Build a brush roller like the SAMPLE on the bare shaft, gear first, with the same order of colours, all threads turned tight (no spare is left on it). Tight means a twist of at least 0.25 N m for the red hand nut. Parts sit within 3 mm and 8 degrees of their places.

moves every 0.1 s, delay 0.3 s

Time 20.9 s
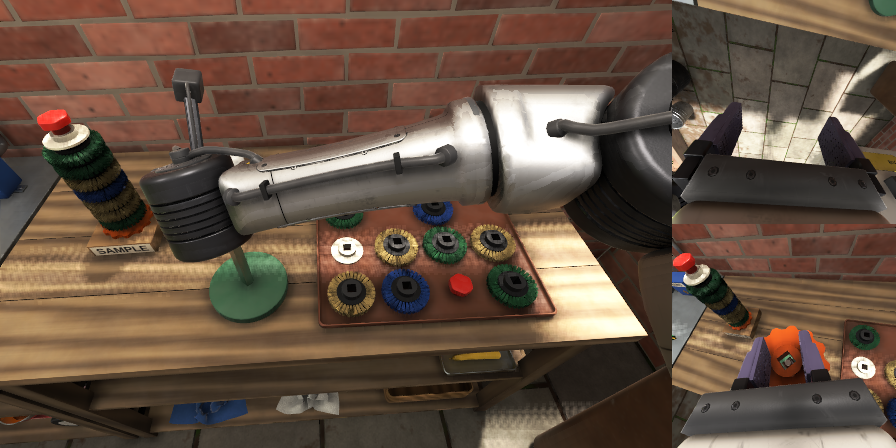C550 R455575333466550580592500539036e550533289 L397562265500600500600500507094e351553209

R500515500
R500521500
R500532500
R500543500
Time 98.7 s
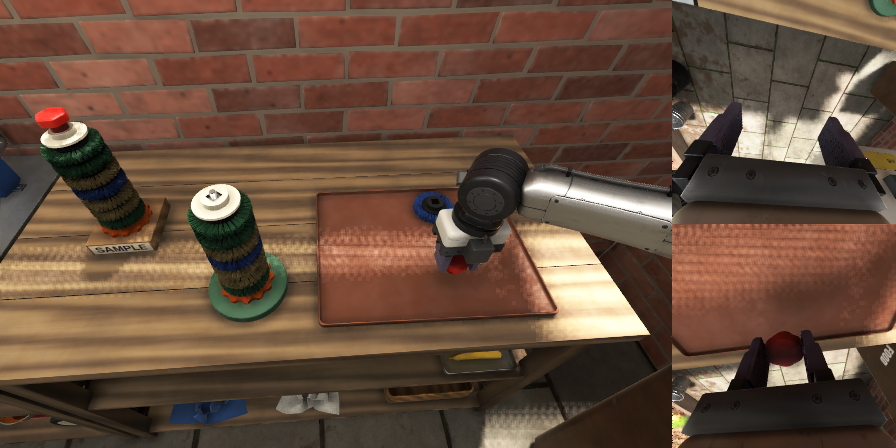C550 R547617329500600500600500510041e611559282 L397561265500600500600500507094e352553209

R457467501500488500500e465484514
R455469501500487500500e463485513
R454471501500487500500e461484511
R453472501500487500500
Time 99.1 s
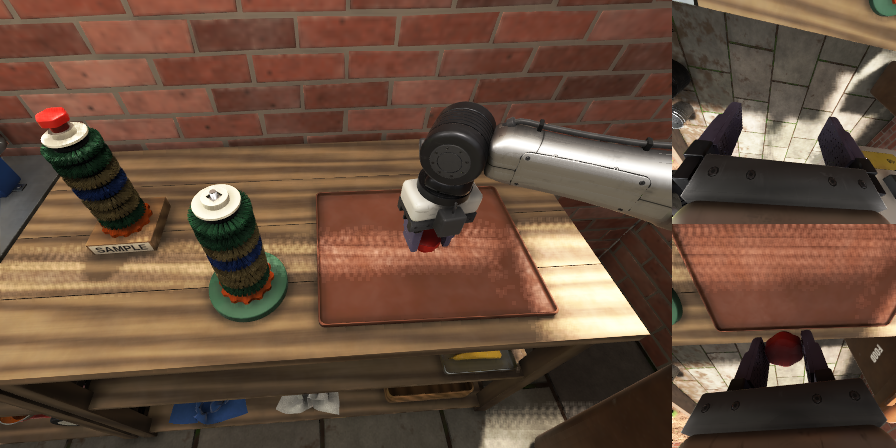C550 R530602329500600500597500524041e598552288 L397561266500600500600500507094e352553209

R453473501500487500500
R453475501500487501500
R452476501500487501500e454489505
R450478501500487500500e450488502
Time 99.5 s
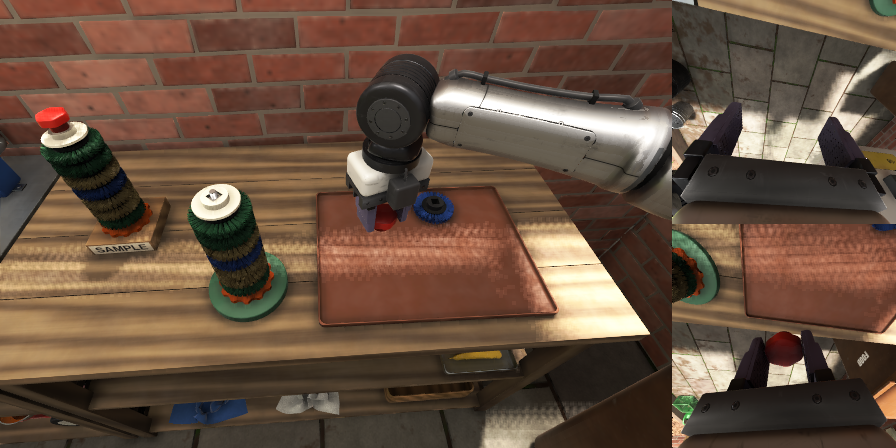C550 R510589329501600500591499542041e580546292 L397561266500600500600500507094e352553209

R449480501500488500500e449491499
R449482501500489500500e446494497
R449484501501490500500e444496494
R448488501501491500500e441499491
